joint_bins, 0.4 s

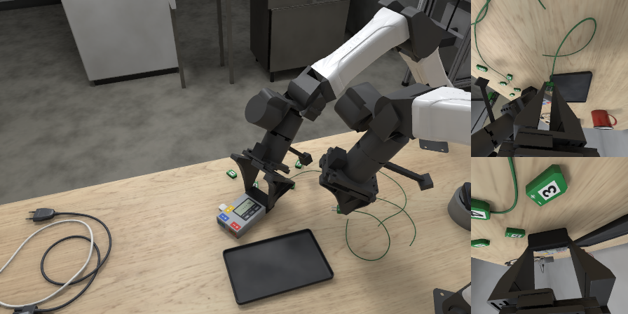R joints 42 40 80 21 76 -15, 448 94 26, 29 59 -75, -89 46 2, 64. L joints 44 -9 120 52 107 49, 268 128 86, 39 4 -92, -14 99 -2, 15. Camera 321 612 627, 24 -70 -67, -95 -30 -3

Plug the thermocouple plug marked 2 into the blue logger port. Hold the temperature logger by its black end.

121 136 113 145 106 100 182 83 108 104 147 95 42 16
